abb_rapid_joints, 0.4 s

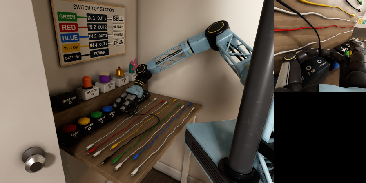R joints 15 67 57 94 -16 53 -98, 603 394 34, -44 46 -77, -54 55 64, 3, tips 0 -15 159, 30 98 175, 0 11 161, -30 98 175. Torso joints 438. Base. Camera -346 504 528, 92 -17 -35, -18 -98 0
MoveAbsJ [14.5,66.7,56.9,94.0,-16.3,52.8,-97.8], vmax, fine, tool0;
g_MoveTo 3.2;
Set_thumb [0.0,-15.4,158.6];
Set_index [30.3,97.6,174.9];
Set_middle [0.0,11.2,160.7];
Set_ring [-30.3,97.6,174.9];
Set_torso [438.1];
Set_base [0.0,0.0,0.0];

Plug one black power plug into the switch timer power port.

MoveAbsJ [13.0,67.5,56.8,91.0,-16.2,54.2,-97.7], vmax, fine, tool0;
g_MoveTo 0.0;
Set_thumb [0.0,8.6,140.6];
Set_index [30.3,95.6,175.9];
Set_middle [0.0,-24.8,129.7];
Set_ring [-30.3,95.6,175.9];
